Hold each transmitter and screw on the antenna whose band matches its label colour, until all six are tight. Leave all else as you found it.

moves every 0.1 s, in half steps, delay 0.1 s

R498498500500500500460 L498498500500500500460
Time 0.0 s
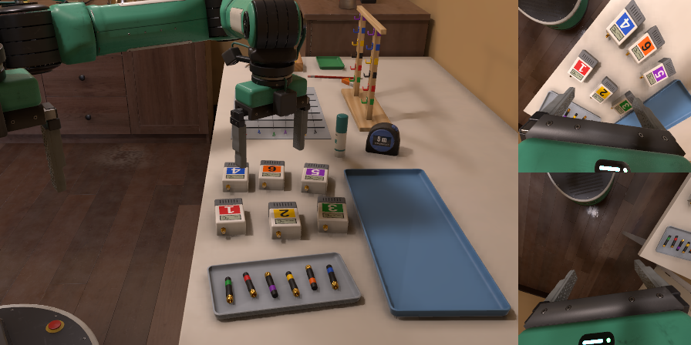C527 R433567370500600500582500557110e347534342 L506592451500600499582500558110e483551541

R510498500502502494460 L494500490500502500460
R528498499507504488460 L489504471500508500460
R562500497513510477460 L481512441500516500460
R600502497520514461460 L472520409500524500463
R624502494524518453500 L467526388500530500500
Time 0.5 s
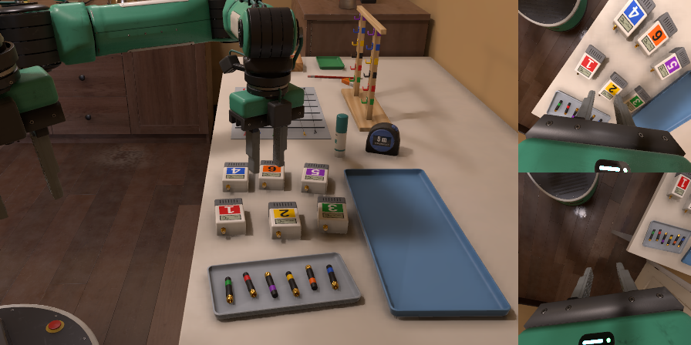C527 R444567369513599507584485552035e348536343 L503594441500600499587500550026e486550535

R633498492526520449500 L464528380500532500500
R632494494526520447500 L464526380500532500500e524492381
R628492494524518447500 L462526380500532498500
R604492493520514457500 L465530390498528498500
R568492495513510469500 L470540407498524500500
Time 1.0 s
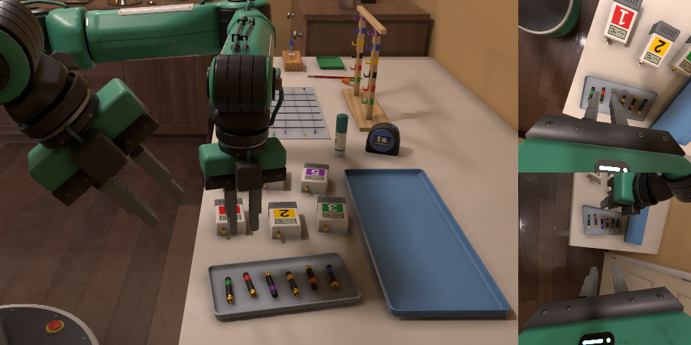C527 R480567367557579523573438529026e358550349 L494603408500600501598500522020e493549504

R534496500507506480500 L479542437498518500500
R512496501 L489540469
L496528492500502500500
L498512500
hold
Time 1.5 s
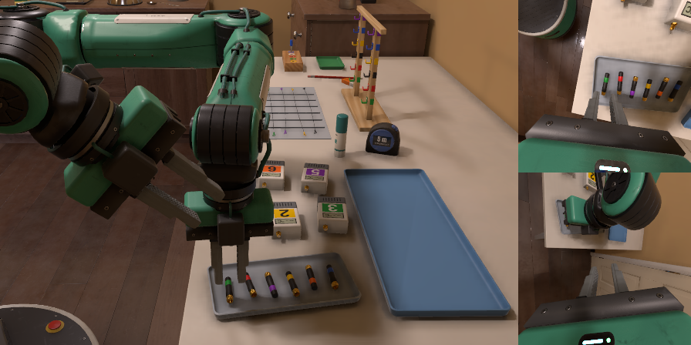C527 R487566367566571524567429524026e361554351 L490613396499600501599500511020e494552489

hold
hold
R496498502
hold
L496494502
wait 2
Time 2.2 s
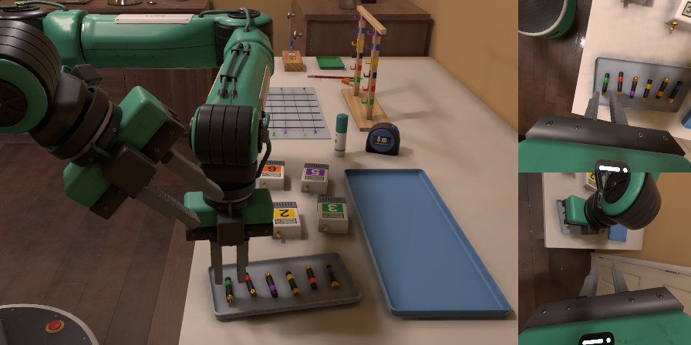C527 R487566367567571524567429524026e361554351 L490612396500600500599500511020e494552489

L496500500
L496514502
L496528504
L496534504
L496532502498502498500
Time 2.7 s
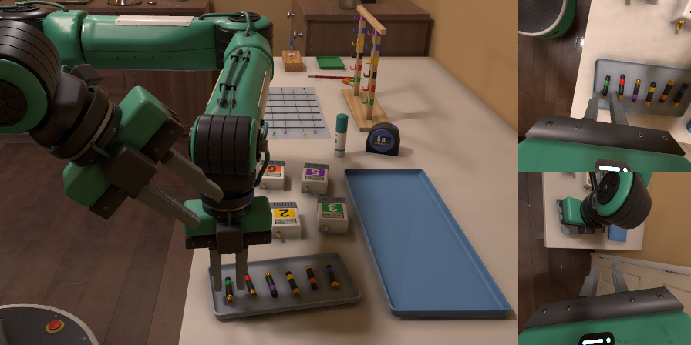C527 R487566367567571524567429524026e361554351 L490617397500600500599500511020e494554489

L498518502
L498504500500500500500
hold
hold
hold
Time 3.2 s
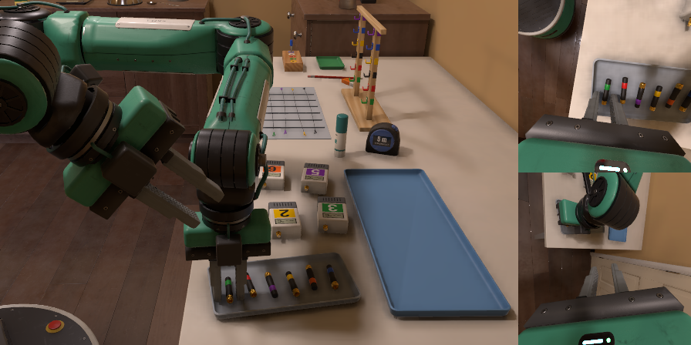C527 R487566367567571524567429524026e361554351 L490621397500600500599500511020e494556489

hold
L498498502500500500480
hold
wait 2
L498490500
L498476500
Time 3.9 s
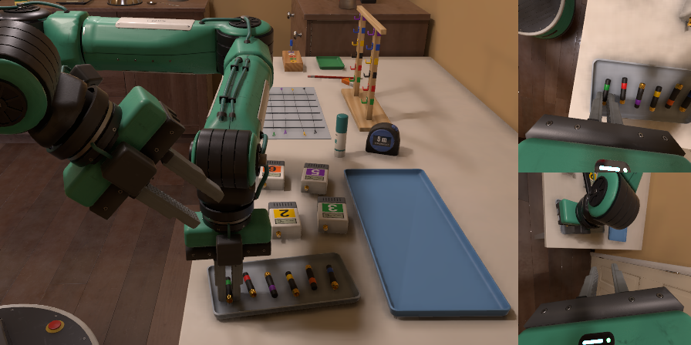C527 R487566367567571524567429524026e361554351 L490621397500600500599500511009e494556489

L498454500500498500500
L498426502502494500500
L504414508510476502500e499466488
L511418515520452505500e495460470
L515434517528434509500
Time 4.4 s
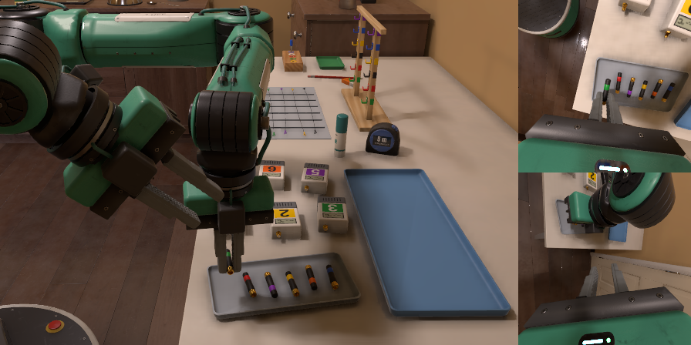C527 R487566367567571524567429524026e361553351 L491606397499600503598501519009e494550489

L517452519529428513500
R500494510 L515464519527426517500
R501498526500498500500 L513470519523424519500
R508498552500494500500 L513468515519424523500e500500492
R514498583500488500500 L513468513517424527500e500500506
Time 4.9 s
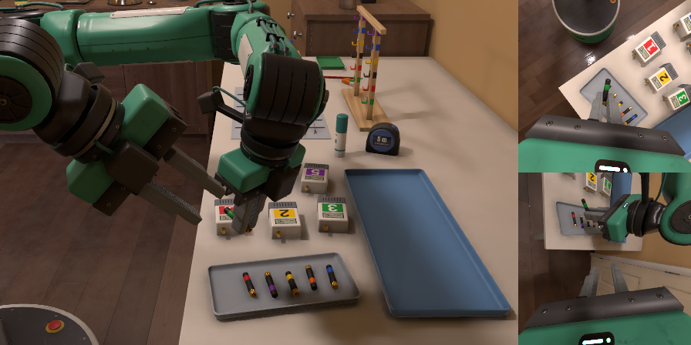C527 R488566369566571525566429524026e361554352 L495594402475595520563500578009e493546483

R517498603500484500500 L512468511513424529500e501506518
R519498607500484500500 L514468509507426530500e505512526
R516496591500488498500 L516466505503426530500e504510540
R509498560500492498500 L516468503499426530500
R501498532500494500500 L512466499495432528500
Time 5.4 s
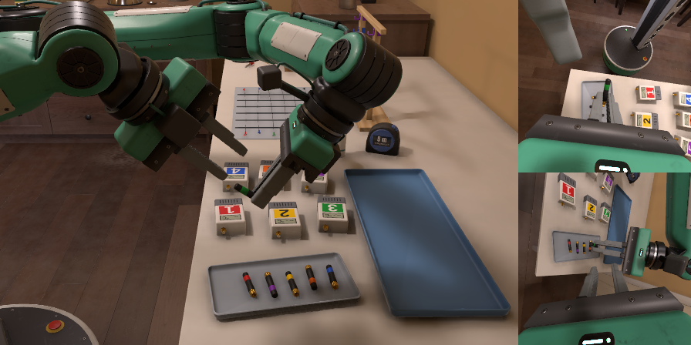C527 R493566394563571533563429533026e370553361 L500585405441581497495500600009e494547491

R497496512 L508466496493444522500
L498468494493462514500
L486472491496482506500
L486480491498494502500
L492490496
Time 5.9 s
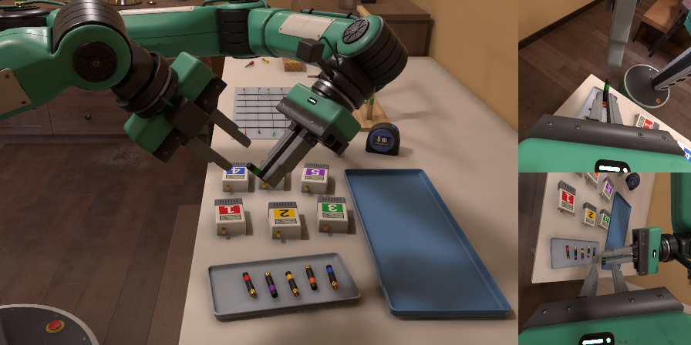C527 R494566399562571534562429534026e371553363 L501577403436569466453500588009e493550504

hold
hold
hold
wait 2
R494496500 L496498500
R492494500
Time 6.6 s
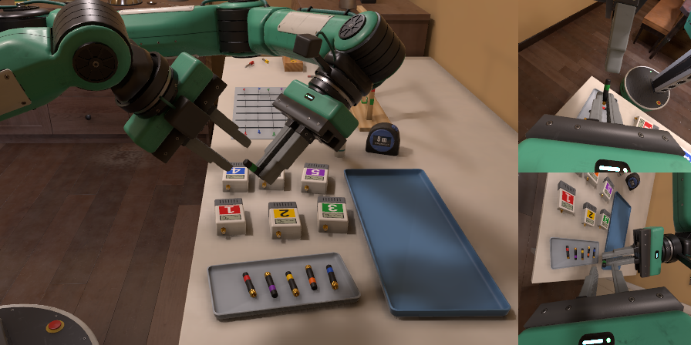C527 R494566399562571534562429534026e371553363 L501576403436569465452500588009e493550504

hold
L496498500
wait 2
L492492500
L484482497
L478474493
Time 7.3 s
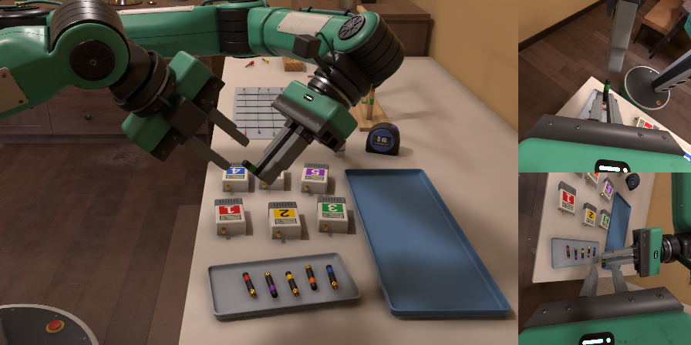C527 R493566398562571534562429534026e371553362 L500576402436569465452500588009e493549504

L474470489
L474470489
L478476491
L486486495
hold
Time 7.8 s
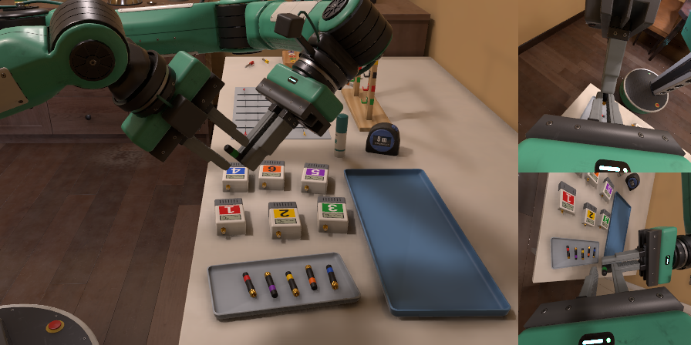C527 R493566398562571534562429534026e371553362 L495569400436569465452500588009e493548503

L496496500
R496498502500500500474
hold
hold
hold
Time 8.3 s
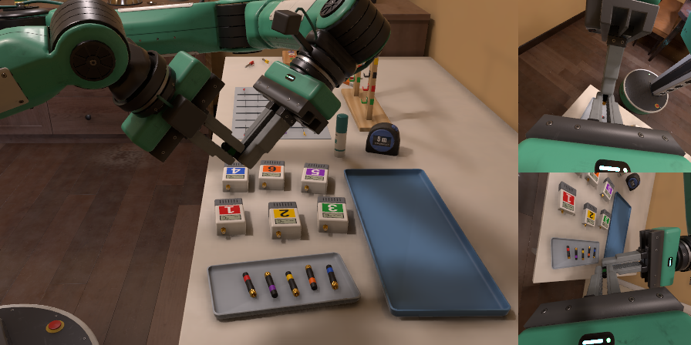C527 R493566399562571534562429534008e371553362 L494568400436569465452500588009e493547503

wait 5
R498496502
hold
L496498502
Le500496496
hold
hold
L496498500500500500517
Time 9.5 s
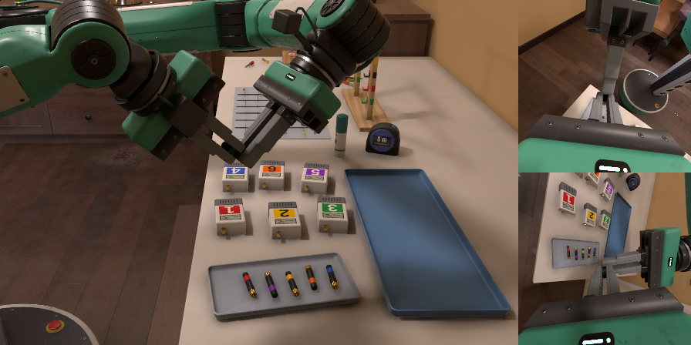C527 R493566399561571534562430534008e371553363 L494568400436569465452500588009e493547503

hold
hold
hold
L498498502500500500540
L508504506
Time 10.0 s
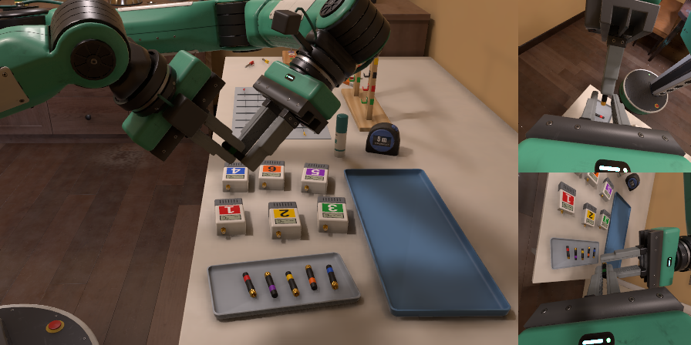C527 R493566399562571534562429534008e371553363 L494568400436569465452500588026e493547503

L519512513500498498500
L538530534504488490500
L557550557513472481500
L566560577521456471500
R496498502 L568564587530446465500
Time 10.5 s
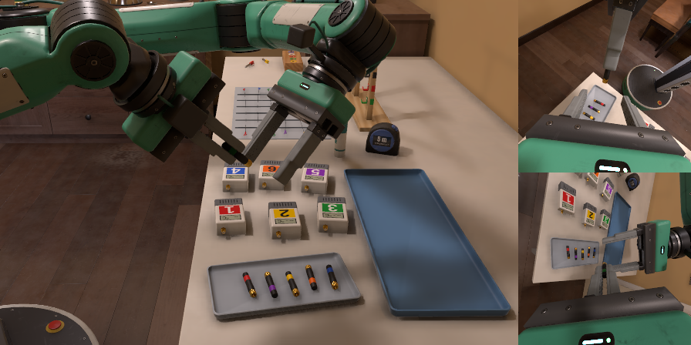C527 R493566399562571534562429534008e371553363 L503576407445575462443500582066e493548511

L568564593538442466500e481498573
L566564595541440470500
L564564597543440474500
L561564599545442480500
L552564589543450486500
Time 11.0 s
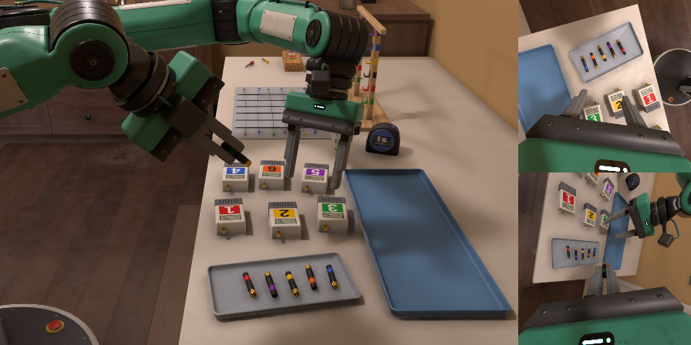C527 R493566399562571534562429534008e371553362 L522595432489596475408500540066e488550530

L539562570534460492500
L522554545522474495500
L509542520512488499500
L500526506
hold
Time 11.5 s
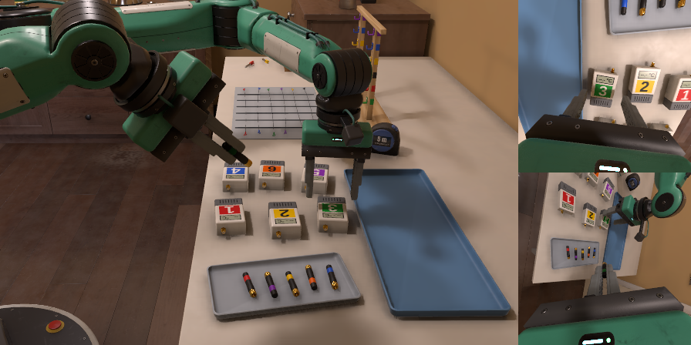C527 R493566399562571534562429534008e371553363 L532611448500600500400500508066e488552530

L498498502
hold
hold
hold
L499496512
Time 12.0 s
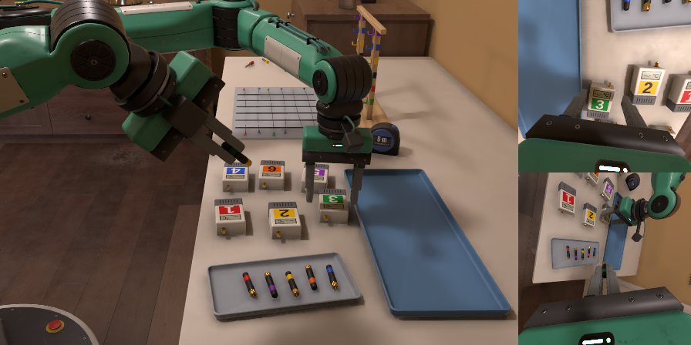C527 R493566399562571534562429534008e371553363 L532612449500600500400500508066e488552530

L503498526
L505498532
L505498528
L501498516
hold
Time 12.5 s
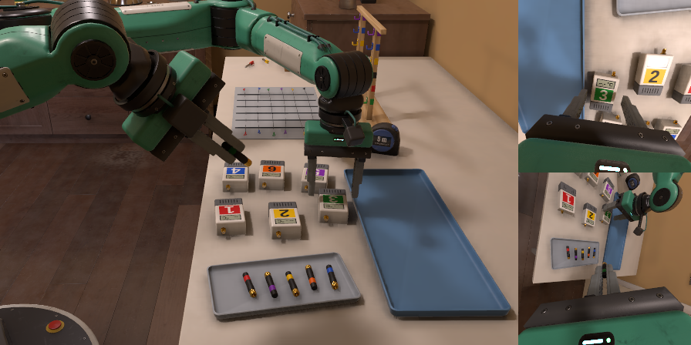C527 R493566399562571534562429534008e371553363 L534613455500600500400500508066e486553535

hold
hold
L498512502
L498530502
L498536500
L498532500e502498490
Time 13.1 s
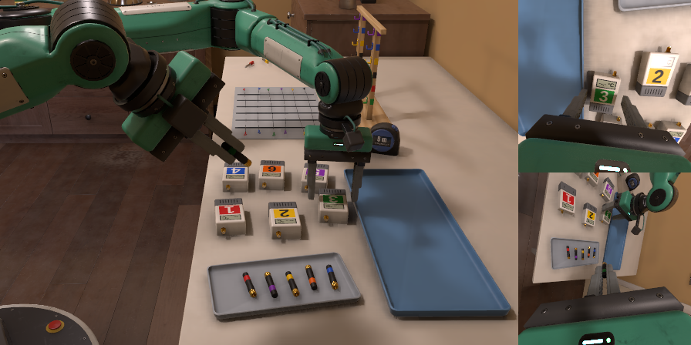C527 R493566399562571534562429534008e371553363 L534616455500600500400500508066e486554535

L498518502
hold
hold
hold
L496502502
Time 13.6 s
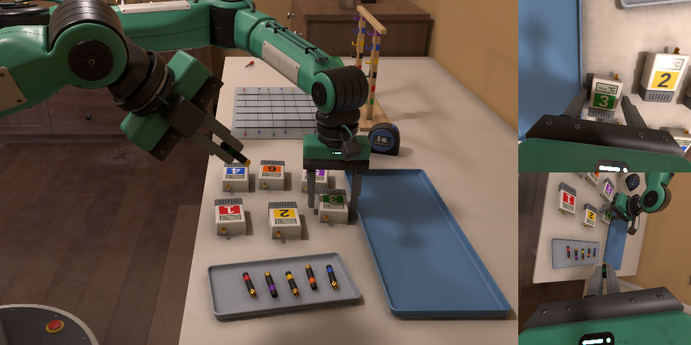C527 R493566399562571534562429534008e371553363 L534619455502600500400502508065e486553535

L496478500
L494476500
hold
L498496500
L500498500500500500489
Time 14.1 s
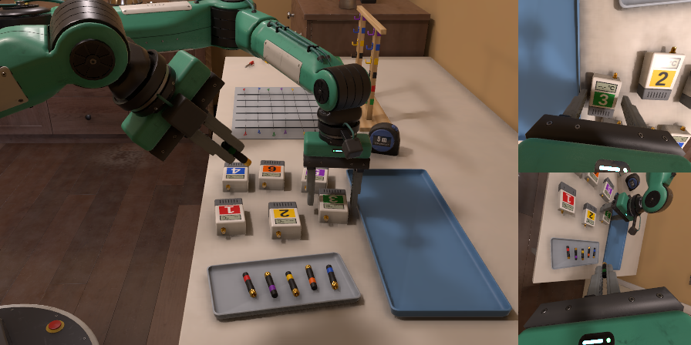C527 R493566399562571534562429534008e371553362 L534618455500600500400500508066e486553535

hold
hold
hold
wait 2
L496500502
L496508502
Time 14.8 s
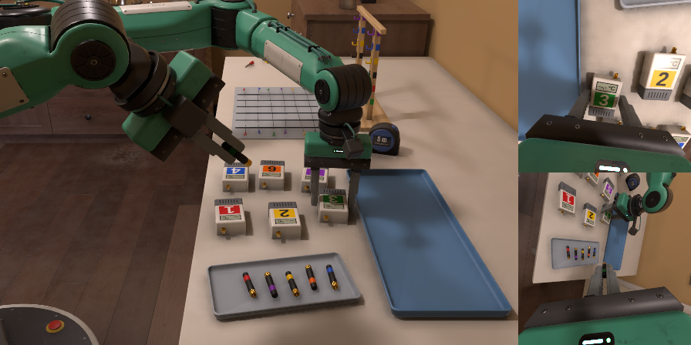C527 R493566399562571534562429534008e371553362 L534618455500600500400500508055e486553535

L498516502
L498512500
hold
hold
hold
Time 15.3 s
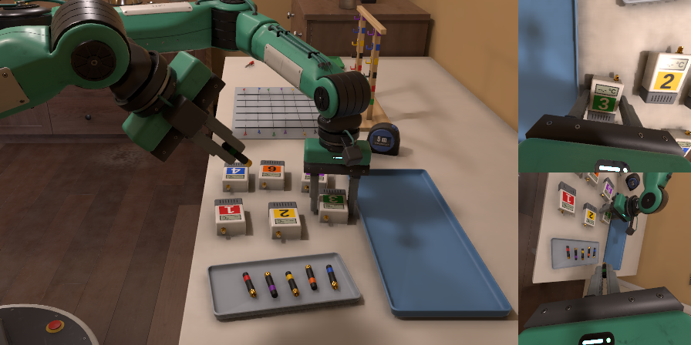C527 R493566399562571534562429534008e371553362 L534621455500600500400500508055e486553534

hold
hold
hold
L498496502
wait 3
L498498500500500498460
L498498500500500498460
L498498500500500500460
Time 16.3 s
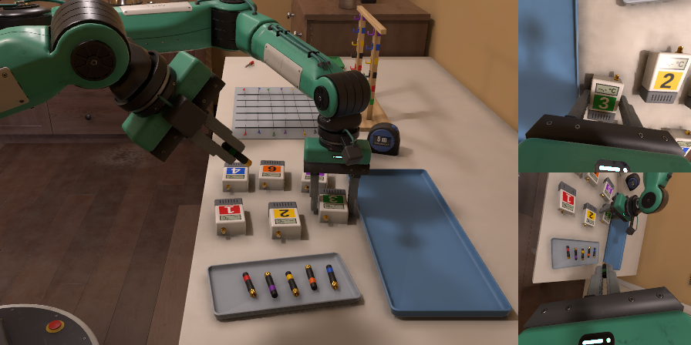C527 R493566399562571534562429534008e371553362 L534621455500600500400500508053e486553535

L498498500500500500490
L498486500500500500490
L496468502500500500490
L494438492496506500500
L489406475490512502500
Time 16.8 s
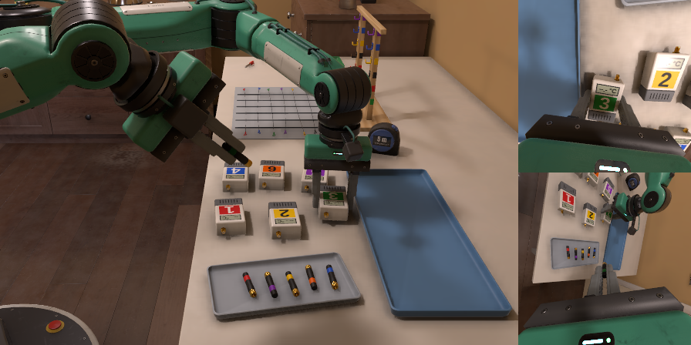C527 R493566399562571534562429534008e371553362 L534618455500600500400500508049e486553535

L474404447478528505500
L458426408461550510500
L449446382453564518500e514488459
L442458375451568526500e521490441
L440460377452568532500e526494417
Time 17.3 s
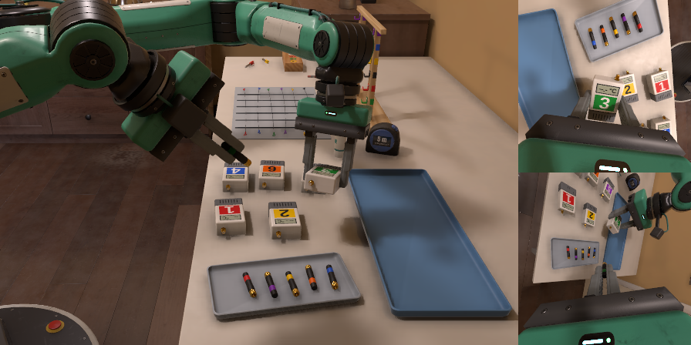C527 R493566399562571534562429534008e371553362 L526597436488596476410499543049e487550531

L437462383458566536500
L443462399466556534500
L453468428477540527500
L464470454487526517500
L469472473494514510500
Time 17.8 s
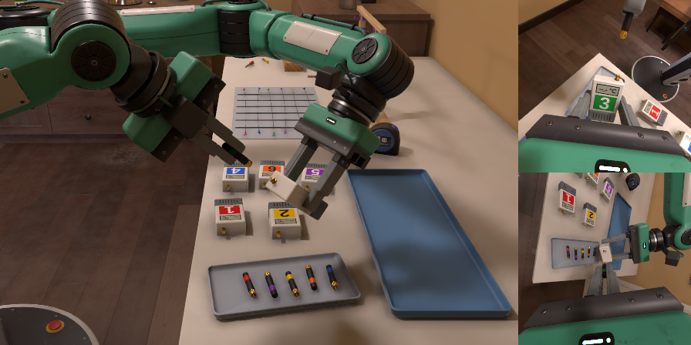C527 R493566398562571534562429534008e371553363 L512588408444574464447500584049e493551507

L477478485
hold
hold
hold
hold
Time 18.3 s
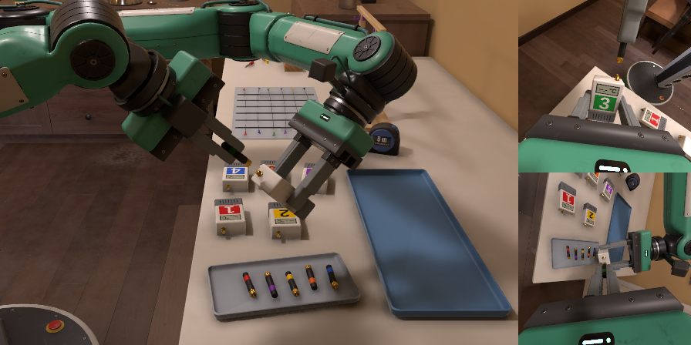C527 R493566399562571534562429534008e371553362 L507584404438571466452500588049e494551503

L492486496
L486478489
L486480489
L490486496
L492490498
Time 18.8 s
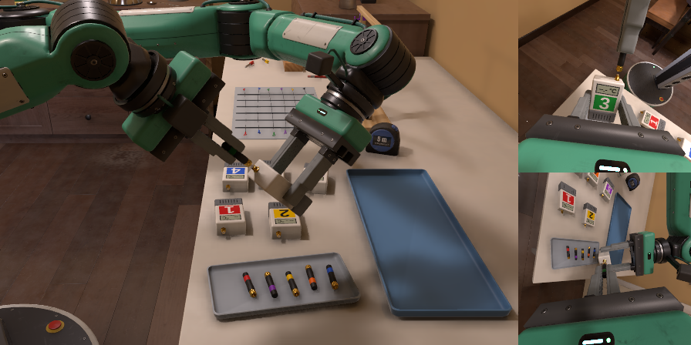C527 R493566399562571534562429534008e371553363 L506581402438571466452500588049e494550502

hold
L492494498
R496496500504506502500 L492492498
R496496500529534515500
R498498502557564531500
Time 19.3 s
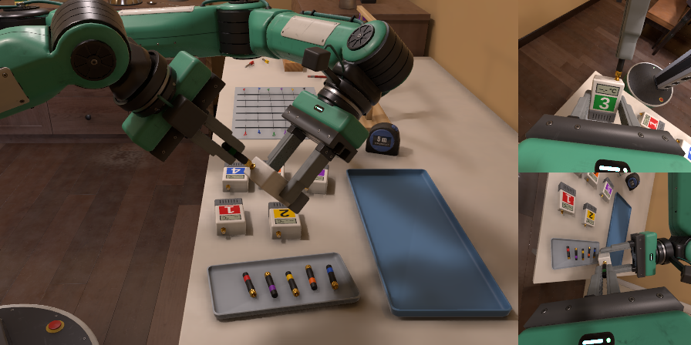C527 R493566399562571534563430532008e371553362 L505580401438571466452500588049e494549502

R498500502566576537500
R498500502568580537500
R498500502568580537500
R496500502570578539500
R496500502570578539500
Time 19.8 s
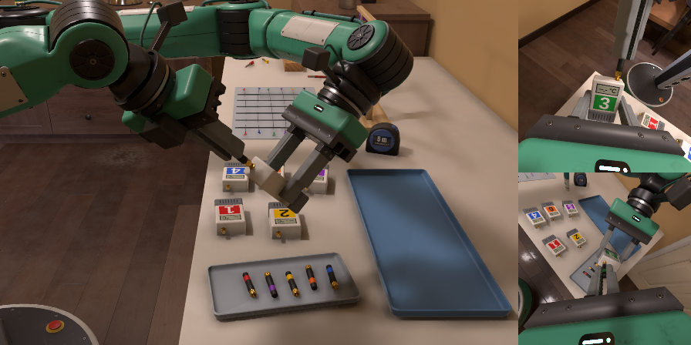C527 R493566399562570534574462444008e371553362 L505580401438571466452500588049e494549502

R498500502568578539500
R498500504568578539500
R496500504570578539500
R496500504570578539500e506508508 L496496500500500500500
R496500504570578539500
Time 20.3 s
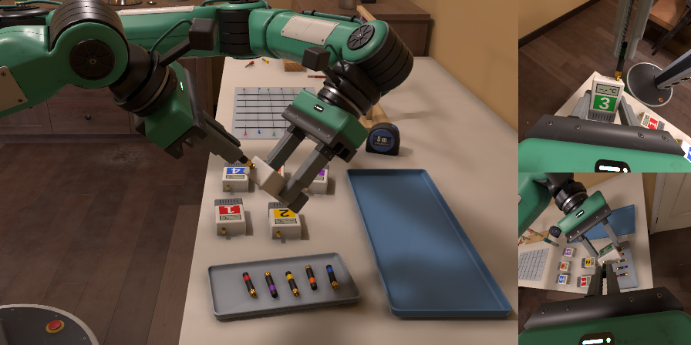C527 R493566398563570534512534407008e371552362 L505580401438571466452500588049e494549502

R496500504570578539500
R496500504570576539500
R496498504570576539500
R496498504570578539500
R498498506570578537500
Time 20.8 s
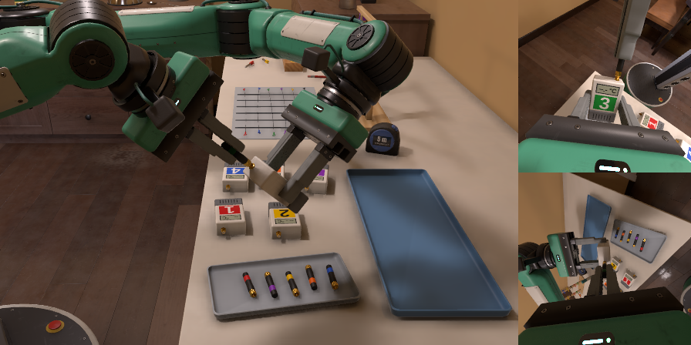C527 R493566398562571533437571467008e371553362 L505580401438571466452500588049e494549502

R498498504570578537500
R498498504572578537500
R498498504572578537500 L496496500
R496498504570578537500
R496498504564572535500e506512508
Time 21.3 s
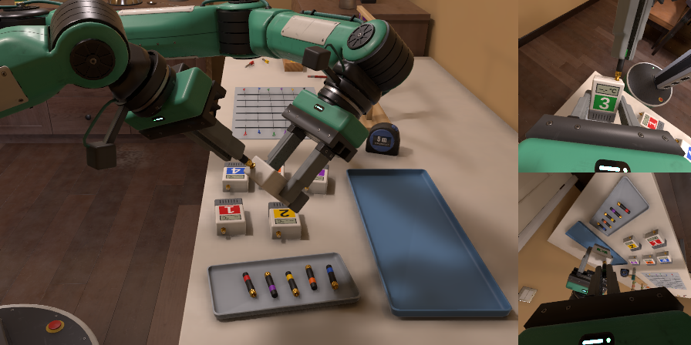C527 R493566398562571533429533563008e371552362 L505579401438571466452500588049e494549502

R498498504541544522500
R498498504516514507500
hold
R498498502
R498498502500498498510
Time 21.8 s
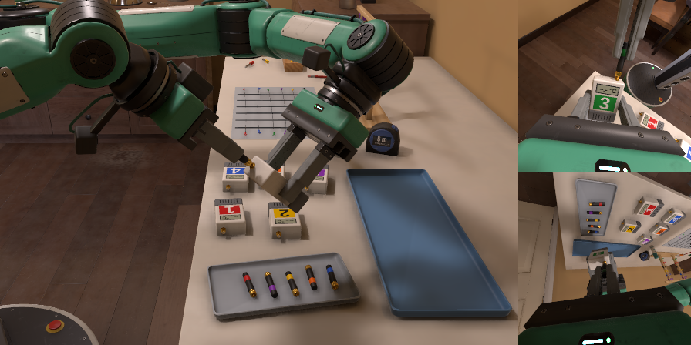C527 R493566398562571534454498589008e371554363 L505579402438571466452500588049e494549502

R498498504500498498508
hold
hold
R496496500494494498500
R496496500469466483500
